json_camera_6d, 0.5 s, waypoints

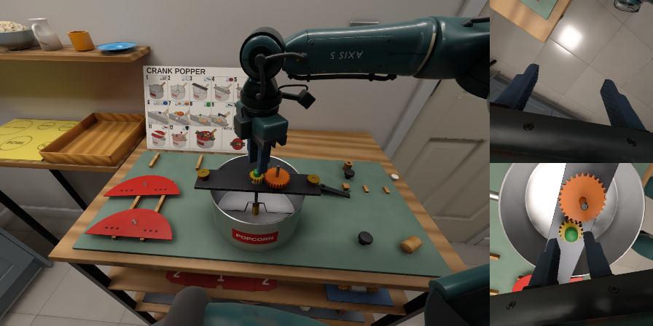R 27 -1 432, 0 76 65, 44 58 -68, 30. L -427 109 304, 1 76 65, 31 62 -72, 78. Base. Head -13 41. Camera 1313, 0 -76 -65
{"right": {"position": [0.027, -0.001, 0.432], "rotation": [0.898, -0.285, 0.335, 0.440, 0.581, -0.685], "gripper": 0.030}, "left": {"position": [-0.427, 0.109, 0.304], "rotation": [0.952, -0.205, 0.228, 0.307, 0.621, -0.721], "gripper": 0.078}, "base": [0.000, 0.000, 0.000], "head": [-0.229, 0.708]}

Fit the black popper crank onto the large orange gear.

{"right": {"position": [0.027, -0.017, 0.418], "rotation": [0.898, -0.286, 0.336, 0.441, 0.579, -0.686], "gripper": 0.030}, "left": {"position": [-0.427, 0.109, 0.304], "rotation": [0.952, -0.205, 0.228, 0.307, 0.621, -0.721], "gripper": 0.078}, "base": [0.000, 0.000, 0.000], "head": [-0.227, 0.708]}
